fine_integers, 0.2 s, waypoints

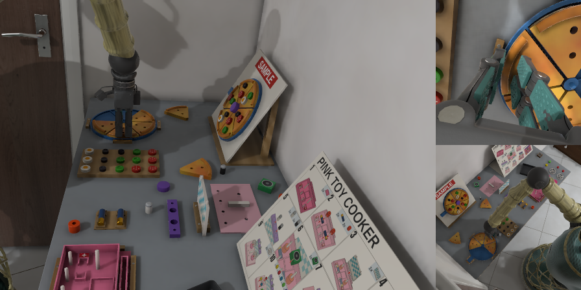R 641 19 38, -1 0 -100, 34 94 -1, 20. Camera 280 -1102 683, 47 73 -50, 87 -48 11
64112,1948,3818,-5427,-30849,82,1965

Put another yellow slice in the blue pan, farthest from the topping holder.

65076,605,6096,-6740,-30596,65,2264
